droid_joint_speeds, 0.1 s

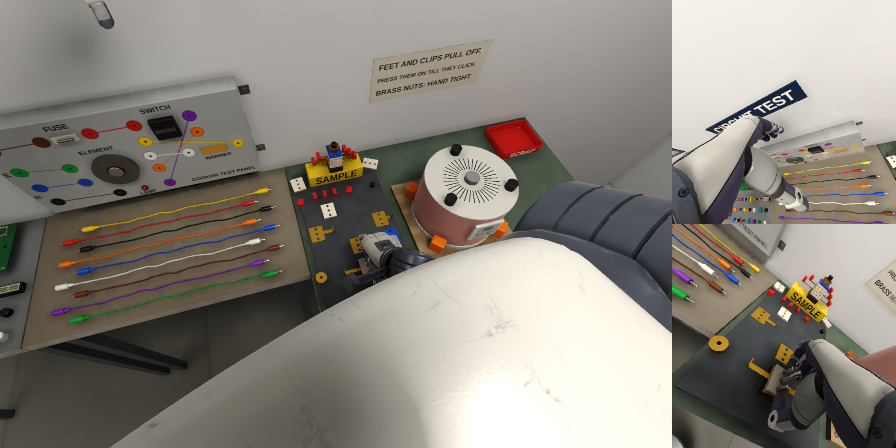R joints -34 34 -16 125 -14 -58 62, 302 -264 818, 0 4 -100, 95 -32 -1, 27, tips 16 18 107, 17 75 107, 6 45 64, -10 43 56, -22 42 51. L joints 99 7 -69 76 59 -98 61, 624 -35 1322, 0 0 -100, -100 0 0, 96, tips 15 12 123, 21 -106 124, 4 -106 125, -13 -107 122, -28 -104 102. Torso joints 827. Base. Head -34 60. Camera 105 -37 1521, 41 -28 -87, -56 -83 0

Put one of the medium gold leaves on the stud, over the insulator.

[-0.07, 0.13, 0.15, 0.51, 0.22, -0.40, -0.12, 0.73, 0.000, 0.000, 0.000, 0.000, 0.000, 0.000, 0.000, 0.000, 0.000, 0.000, 0.007, -0.016, -0.011, 0.008, -0.018, 0.00, 0.00, 0.00, 0.00, 0.00, 0.00, 0.00, 0.00, 0.000, 0.000, 0.000, 0.000, 0.000, 0.000, 0.000, 0.000, 0.000, 0.000, 0.000, 0.000, 0.000, 0.000, 0.000, 0.000, 0.000, 0.000, 0.00, 0.00, 0.00]
